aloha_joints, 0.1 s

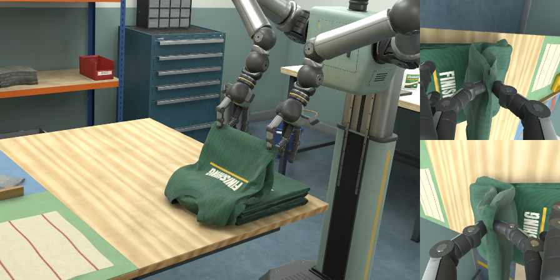R joints 120 12 -127 117 -55 -19 7, 560 -55 216, 54 2 -84, -84 -4 -54, 3, tips 0 -11 144, 23 86 142, 0 10 146, -23 78 145. L joints 118 34 -126 126 -61 -25 0, 550 172 218, 53 2 -85, 84 5 53, 2, tips 0 10 144, 23 -78 145, 0 -9 146, -23 -78 145. Torso joints 782. Base. Camera 1626 1265 733, -58 -75 -32, -80 59 8
[2.058, 0.592, -2.198, 2.192, -1.059, -0.429, -0.007, 0.01, 0.000, 0.010, 0.144, 0.023, -0.078, 0.145, 0.000, -0.009, 0.146, -0.023, -0.078, 0.145, 2.094, 0.216, -2.217, 2.047, -0.965, -0.331, 0.126, 0.03, 0.000, -0.011, 0.144, 0.023, 0.086, 0.142, 0.000, 0.010, 0.146, -0.023, 0.078, 0.145, 0.782, 0.000, 0.000, 0.000]

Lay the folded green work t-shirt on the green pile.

[2.017, 0.576, -2.219, 2.245, -1.064, -0.515, 0.055, 0.00, 0.000, -0.007, 0.135, 0.023, -0.077, 0.145, 0.000, 0.019, 0.130, -0.023, -0.078, 0.145, 2.068, 0.183, -2.247, 2.100, -0.961, -0.407, 0.199, 0.00, 0.000, 0.007, 0.135, 0.023, 0.088, 0.140, 0.000, -0.019, 0.130, -0.023, 0.078, 0.145, 0.782, 0.000, 0.000, 0.000]
